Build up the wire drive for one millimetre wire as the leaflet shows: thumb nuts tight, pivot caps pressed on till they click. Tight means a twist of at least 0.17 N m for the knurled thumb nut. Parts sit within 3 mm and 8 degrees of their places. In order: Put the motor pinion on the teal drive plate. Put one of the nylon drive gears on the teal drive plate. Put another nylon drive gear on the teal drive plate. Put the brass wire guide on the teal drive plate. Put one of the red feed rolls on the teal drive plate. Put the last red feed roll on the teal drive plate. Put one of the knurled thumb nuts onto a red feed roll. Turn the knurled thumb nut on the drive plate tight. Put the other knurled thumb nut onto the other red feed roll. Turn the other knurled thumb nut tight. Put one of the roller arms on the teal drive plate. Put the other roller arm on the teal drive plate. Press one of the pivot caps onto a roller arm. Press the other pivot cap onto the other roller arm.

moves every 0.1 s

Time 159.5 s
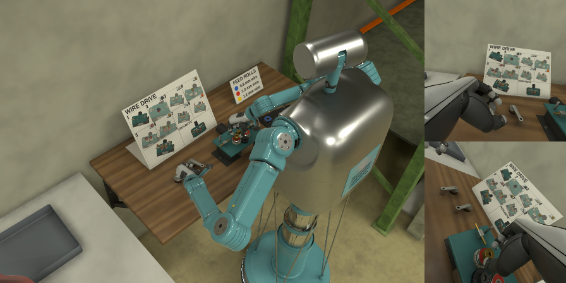C547 R523836574501600501405500530015t515526624i516567625m507544565e611788601 L477827515534567566589500454022t515471625i524434626m506435626e510770410

R501500501499488500500i500502500
Rt500499501m500500505
R500500500t500499501
hold
R500500500499494500500
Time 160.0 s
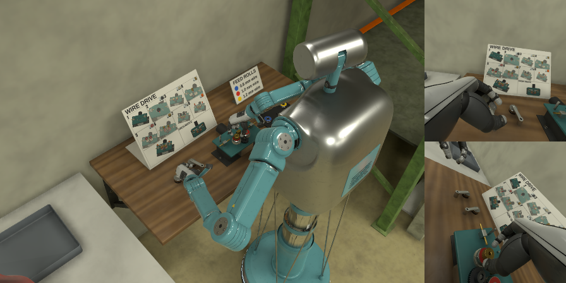C547 R523836574501600501402500520017t515524624i516569625m507543573e612786603 L477827515534567566589500454022t515471625i524434626m506435626e510770410

R500500500499483501500
R501501501499472500500
R501501501499463500500
R500500500499458500500
R499499501500457500500
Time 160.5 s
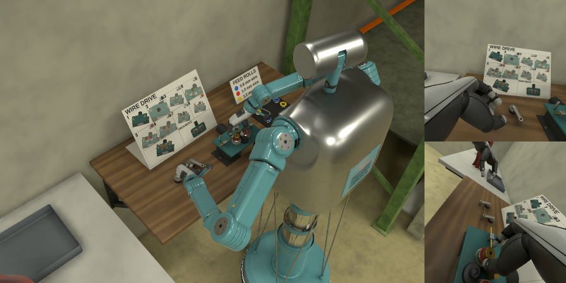C547 R524836574501600500405500468017t515524625i516569625m507543574e612777611 L477827515534567566589500454022t515471625i524434626m506435626e510770410

R499501501500465501500
R499505500499481501500
R500508499
hold
hold
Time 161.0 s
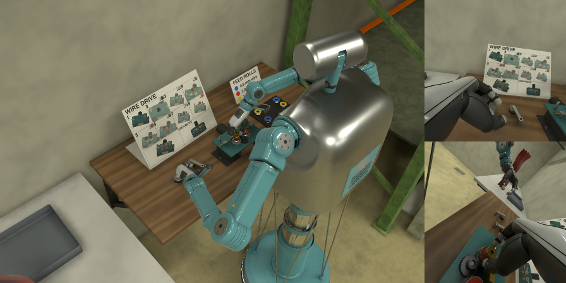C547 R523838574500600499420499440017t515524625i516569625m507543574e608773611 L477827515534567566589500454022t515471625i524434626m506435626e510770410

hold
R501501500t500506500i500496500
hold
hold
R500500500501501499500t500505500i500496500
R500500500501503499500t500501499i499500500e499496502
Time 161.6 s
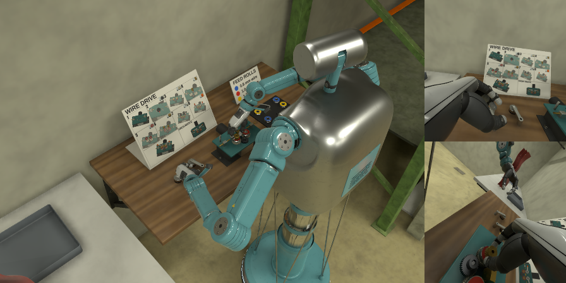C547 R524838574500600500420500441011t515529625i516566625m507543574e608773611 L477827515534567566589500454022t515471625i524434626m506435626e510770410

R500500500500507500500t501513496i501488497m500500499
R500500500500519500500t503525490i504477491m500500497
R500500500500530500500t504532486i506469486
R500500499500536500500m500500497
R500500499500538500500m500500497
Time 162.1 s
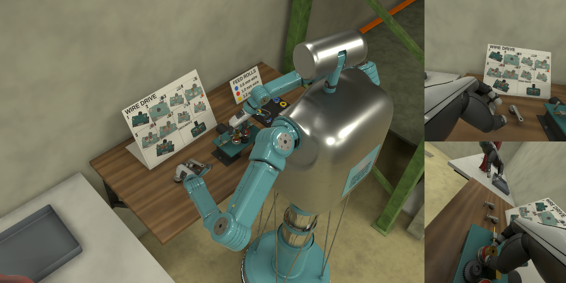C547 R524838574501600500403501475007t515532624i515564625m507543571e611777610 L477827515534567566589500454022t515471625i524434626m506435626e510770410

R500499500500539501500m500500497
R500499500500536501500m500500497
R499499501501523501500m500500497
R499499501501510500500
Rt504531487m500500497
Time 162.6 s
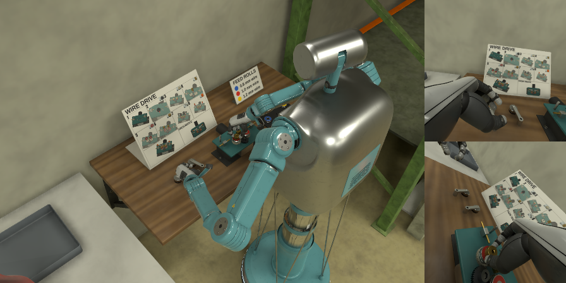C547 R524838574500600500402500522007t515532624i515564625m507543566e613786603 L477827515534567566589500454022t515471625i524434626m506435626e510770410

R499499501500500500500
hold
Rm500501498
R500499501500503500500
R499498501500508500500
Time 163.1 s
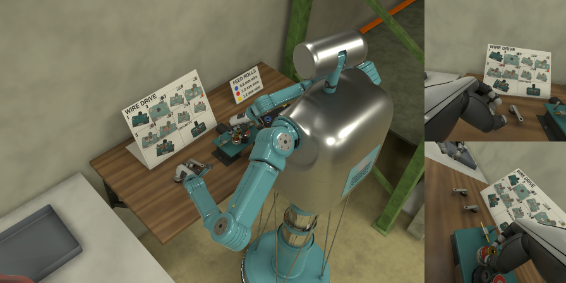C547 R524838574500600500403500526008t515532624i515564625m507544563e612787603 L477827515534567566589500454022t515471625i524434626m506435626e510770410

R499498501500515500500
R499498501500523500500
R499499500501527500500
R499499500501529500500e485511480
R500498501500529500500
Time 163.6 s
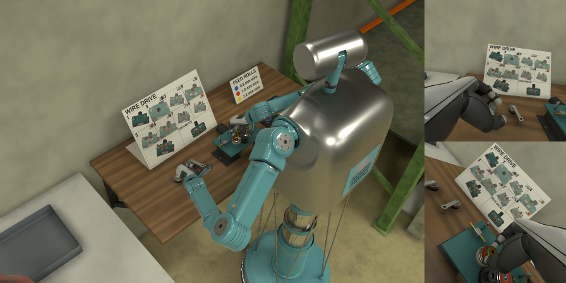C547 R524838574500600500423500564008t515531624i515564625m507544563e608792595 L477827515534567566589500454022t515471625i524434626m506435626e510770410

R500498501500529500500
R500499501501523500500
R500499500501512500500
hold
R500498501
hold
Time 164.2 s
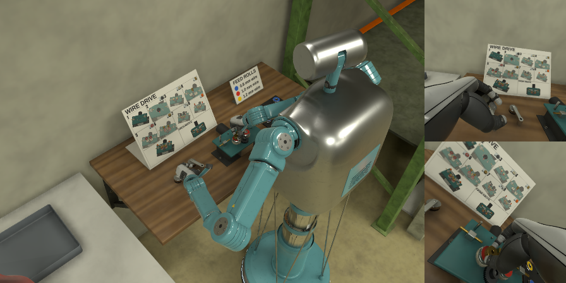C547 R524838574500600500443500582008t516531624i515564625m507544563e603796587 L477827515534567566589500454022t515471625i524434626m506435626e510770410

R500498501500500500500
R500498501500505500500
R499498501501511500500
R499498501501515500500
R500498501500515500500
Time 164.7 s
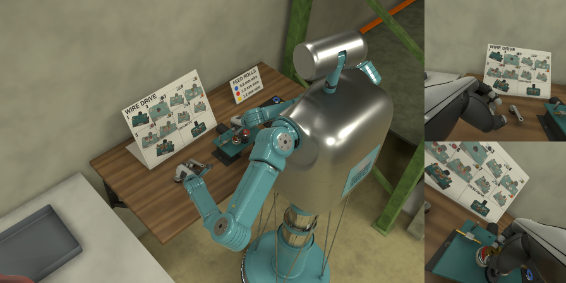C547 R523838574500600500457500590008t515531624i515563625m507544563e601796584 L477827515534567566589500454022t515471625i524434626m506435626e510770410

R500498501500510500500
hold
hold
R500500500500500500500
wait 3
Rt502528489i505475490m500501500
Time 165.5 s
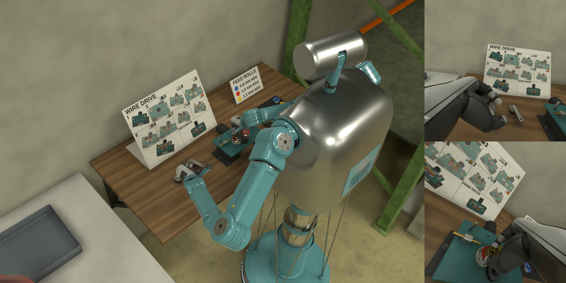C547 R523838574500600500463500593008t515531624i515563625m507544563e599797581 L477827515534567566589500454022t515471625i524434626m506435626e510770410

Rt501512497i502489497
Rt500499500i499500500m500499500
Rt503498500i492502499m500499500
Rt503498500i497502500
Rt502499500i499502500
Rt501496500i499504500m500500501
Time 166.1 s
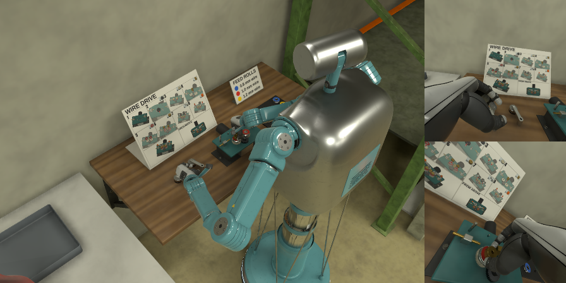C547 R523838574500600500463500593013t515528624i516566625m507544563e599797581 L477827515534567566589500454022t515471625i524434626m506435626e510770410

Rt501494500i499506500m500499506
Rt500495500i499504500
Rt500498500i500501500m499500506
Rm499500506
Rm499500505
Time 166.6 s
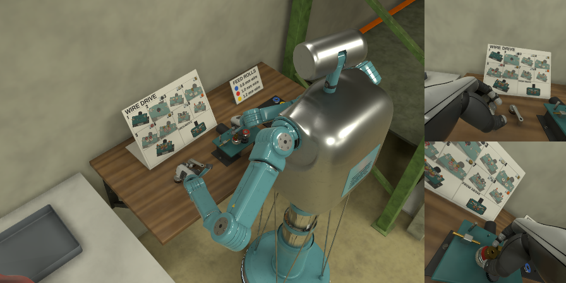C547 R524838574500600500463500593020t515523624i515571625m506543570e599797581 L477827515534567566589500454022t515471625i524434626m506435626e510770410

hold
hold
R500499501500488500500t500501500i500501500m500501502
R500497501501475500500t500506499i500495499m500501500
R500498502500461500500t500501500i500499500m500501501
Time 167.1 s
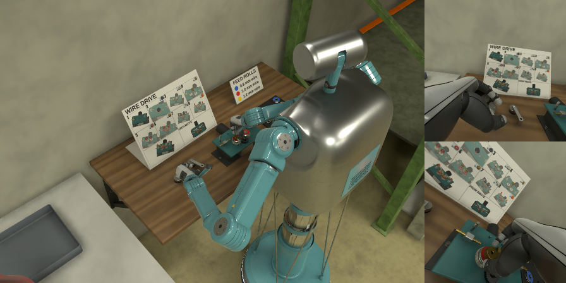C547 R523838574500600500452500588019t515523624i515571625m506543574e602796585 L477827515534567566589500454022t515471625i524434626m506435626e510770410

R500499501500451500500t500505499i500495499e527484541
R500500500499445500500t501511497i502490498m500500498
R500500500499443500500t501516496i502485496m500500497
R500500500499443500500t499496501i499503501m500500501e512465537
R500499500499444500500t499493502i499506502m500500502
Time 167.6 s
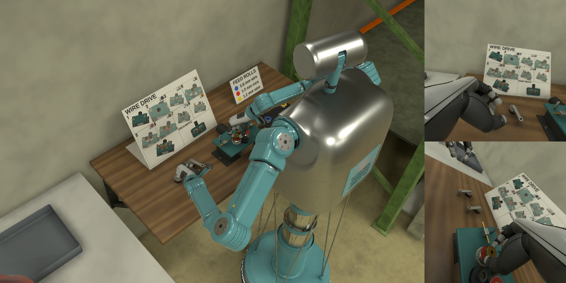C547 R524838574501600501400500506010t516530623i516565624m506544572e613784605 L477827515534567566589500454022t515471625i524434626m506435626e510770410

R500499500499449500500t499492502i499506502
R500499501499455500500t499496501m500500501
R499499502499464500500t500500499i499500500
R498498501499480500500t500501499i500499499
hold
